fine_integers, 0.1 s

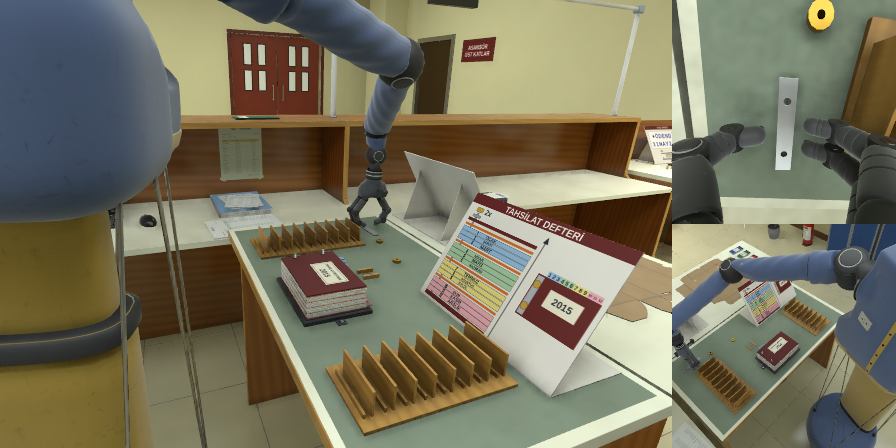R 782 -695 821, -1 5 -100, -31 95 5, 42, tips 0 -33 159, 15 32 160, -15 32 160. Base. Camera -664 -378 1333, 94 -12 -33, -12 -99 3
78211,-69493,82091,5006,-30945,-832,4227,0,-3284,15895,1517,3165,16026,-1517,3222,16014,0,0,0

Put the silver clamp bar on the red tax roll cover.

78234,-69413,80673,4999,-30944,-813,4260,0,-3306,15899,1517,3177,16017,-1517,3252,16004,-3,-1,0
